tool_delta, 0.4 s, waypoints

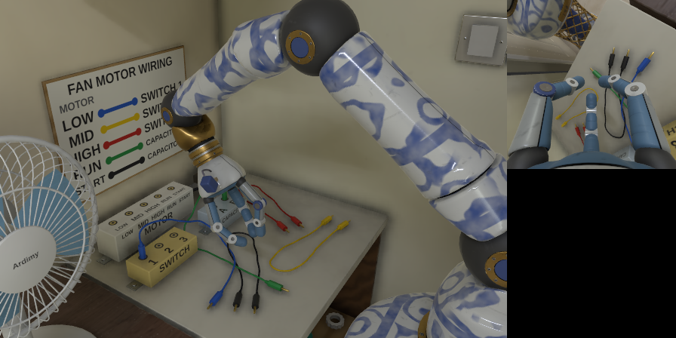R -7 466 674, 48 80 -35, -70 59 40, 25, tips 0 -21 146, 18 10 147, -18 10 147. Base. Camera 586, 0 45 89, 100 0 0

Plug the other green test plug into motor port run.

R481506564534499507499t500500500i500500500m500500500 B500500500
